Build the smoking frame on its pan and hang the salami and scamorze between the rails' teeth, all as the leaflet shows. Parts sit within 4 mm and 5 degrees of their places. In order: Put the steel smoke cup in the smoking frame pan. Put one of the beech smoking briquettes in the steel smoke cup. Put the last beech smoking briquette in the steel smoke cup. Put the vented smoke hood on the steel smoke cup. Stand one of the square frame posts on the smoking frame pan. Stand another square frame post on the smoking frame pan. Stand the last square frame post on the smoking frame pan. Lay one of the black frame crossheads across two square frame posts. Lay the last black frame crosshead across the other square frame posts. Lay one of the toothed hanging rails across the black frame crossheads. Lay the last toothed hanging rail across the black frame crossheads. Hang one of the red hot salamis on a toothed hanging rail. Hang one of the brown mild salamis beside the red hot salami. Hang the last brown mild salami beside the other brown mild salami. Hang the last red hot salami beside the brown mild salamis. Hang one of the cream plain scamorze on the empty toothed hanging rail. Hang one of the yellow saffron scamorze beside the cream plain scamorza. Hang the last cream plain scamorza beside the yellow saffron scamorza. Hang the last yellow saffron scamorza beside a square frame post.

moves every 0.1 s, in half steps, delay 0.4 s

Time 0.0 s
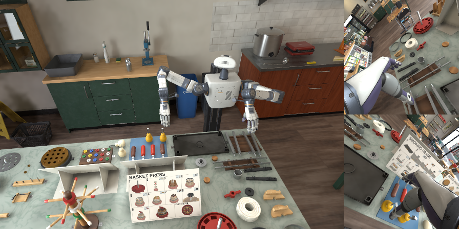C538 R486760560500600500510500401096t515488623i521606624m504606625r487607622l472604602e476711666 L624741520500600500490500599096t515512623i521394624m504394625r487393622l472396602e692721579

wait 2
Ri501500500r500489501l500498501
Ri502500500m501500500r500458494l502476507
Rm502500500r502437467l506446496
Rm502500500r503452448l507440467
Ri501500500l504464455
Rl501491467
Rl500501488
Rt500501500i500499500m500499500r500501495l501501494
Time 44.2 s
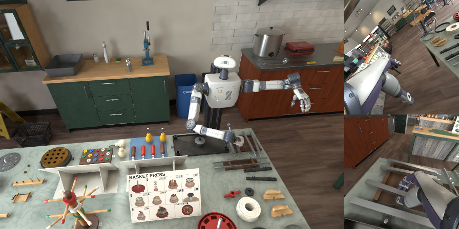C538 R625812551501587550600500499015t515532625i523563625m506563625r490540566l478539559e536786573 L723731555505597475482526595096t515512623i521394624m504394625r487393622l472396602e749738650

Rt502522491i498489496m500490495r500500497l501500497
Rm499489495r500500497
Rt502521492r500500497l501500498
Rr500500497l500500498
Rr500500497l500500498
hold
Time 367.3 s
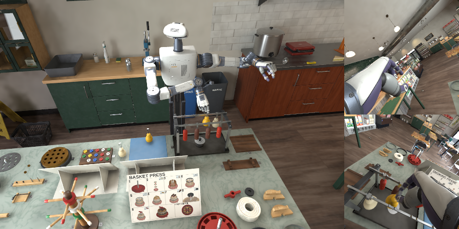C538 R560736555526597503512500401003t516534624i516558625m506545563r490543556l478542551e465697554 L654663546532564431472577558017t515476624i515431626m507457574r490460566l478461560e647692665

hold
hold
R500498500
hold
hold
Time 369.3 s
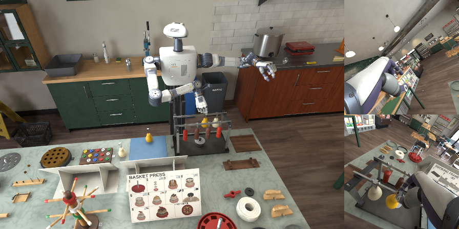C538 R559745563526597501511498401003t515533624i516558625m506545563r490543556l478542551e467704556 L654664546532564431472577558017t515476624i515431626m507457574r490460566l478461560e647692665

hold
R502500499t501507498i501493498
Rt500501500i500499500
R500500500t500498500i500502500
Rt500496500i500504500
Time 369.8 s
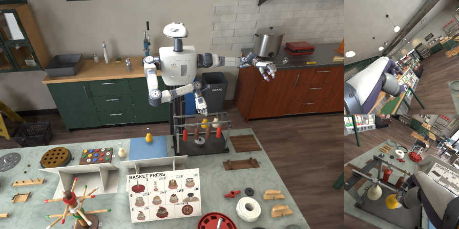C538 R559747563526597501511498401003t515533624i516558625m506545563r490543556l478542551e467704556 L654663546532564431472577558017t515476624i515431626m507457574r490460566l478461560e647692665

Rt500492500i499509500m500500502r500499502l500499501
Ri499509500m500501504r500497503l500500503
Rt500496500i500505500m500500505r500498506l500499503
Rm500497506r500499504l501498506
Rm500498505
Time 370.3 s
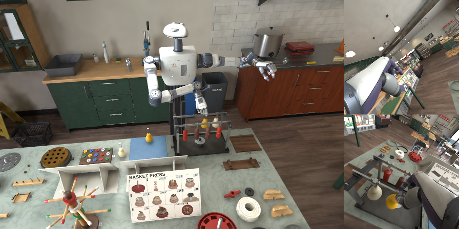C538 R559747563526597501511498401008t515530624i516562625m506545563r490543556l478542551e467704556 L654663546532564431472577558017t515476624i515431626m507457574r490460566l478461560e647692665

Rm500500505r500500502l501499504
Rm500500502r500500502
Rm500500502r500500502
R498492501r500500502
R496480500r500500502
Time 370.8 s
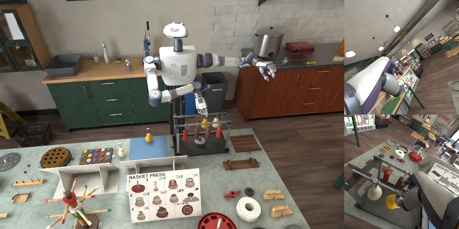C538 R559747563526597501511498401017t515524624i516569626m506543571r490540562l479539558e467704556 L654663546532564431472577558017t515476624i515431626m507457574r490460566l478461560e647692665

R484468494498496501500r500500502
R469460483495492504500
R449462468492484506500
R430472450486476508500e410454483
R417484436484470509500e386454489
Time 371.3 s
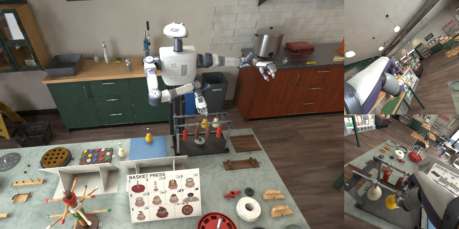C538 R559745563526597501511498401017t515524624i516569626m506543574r490540565l479539559e467704556 L654664546532564431472577558017t515476624i515431626m507457574r490460566l478461560e647692665

R412488429482468510500e377452497
R410490428483466512500
R409490431481464513500
R407492438481464513500
R404494441483464512500e384462540
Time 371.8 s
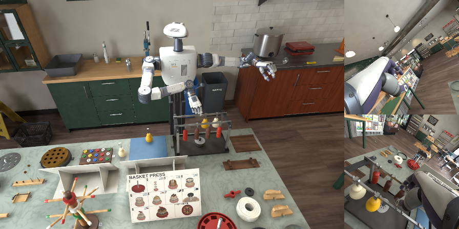C538 R544738552520598495529489405017t515524624i516569626m506543574r490540566l479539559e450695553 L654664546532564430472577558017t515476624i515431626m507457574r490460566l478461560e647692665

R403500449484466514500e387460545
R398504453484466514500e393460554
R398508462487464515500
R395510470488464516500
R393518479488464516500
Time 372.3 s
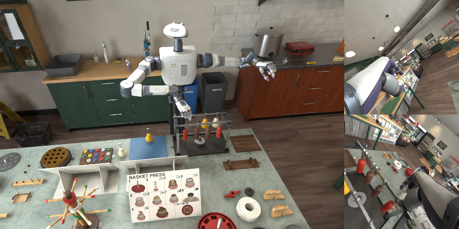C538 R521736536513598485557480420017t515524624i516569626m506543574r490540566l479539559e420686558 L654663546532564430472577558017t515476624i515431626m507457574r490460566l478461560e647692665

R390522487488466516500
R388524494488466518500e436464568 Le500502500
R389528501491466519500
R391530504494466520500
R395532505495468518500
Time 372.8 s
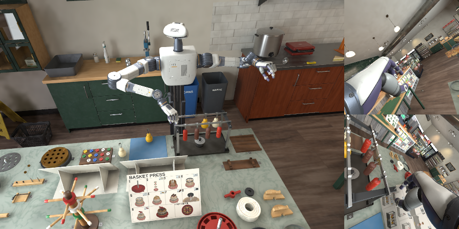C538 R495739528506597476580481443017t515524624i516569626m506543574r490540566l479539559e397677572 L654663546532564430472577558017t515476624i515431626m507457574r490460566l478461560e647692665

R401530504496470515500
R405530502499470513500e468512551
R409530501501472513500e468534551
R402534501505470511500e473542547
R394536498507468510500e479530537
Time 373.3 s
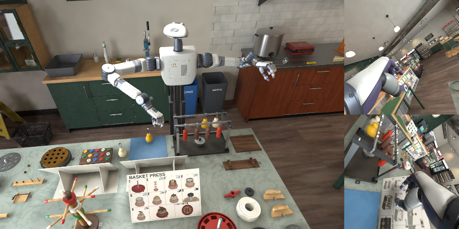C538 R468746528499595470595491469017t515524624i516569626m506543574r490540566l479539559e383669588 L654663546532564430472577558017t515476624i515431626m507457574r490460566l478461560e647692665

R389540496510466509500e490520522
R390540494511466506500
R391542491515466504500
R390542487517466504500
R391544487519468505500
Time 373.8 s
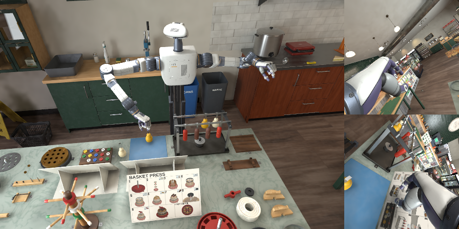C538 R444754528497596472600501493017t515524624i516569626m506543574r490540566l479539559e376675600 L653663546532564430472577558017t515476624i515431626m507457574r490460566l478461560e647692665

R389544485521468504500e534518437
R391544487521468504500
R392544484519468505500
R415546489517474504500
R442546493512482503500
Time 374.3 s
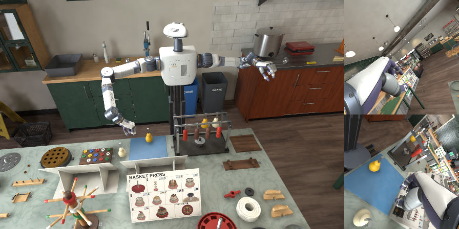C538 R417764527500599486598503520017t515524624i516569626m506543574r490540566l479539559e378680597 L654663546532564431472577558017t515476624i515431626m507457574r490460566l478461560e647692665

R472536495
R488520499
hold
hold
hold
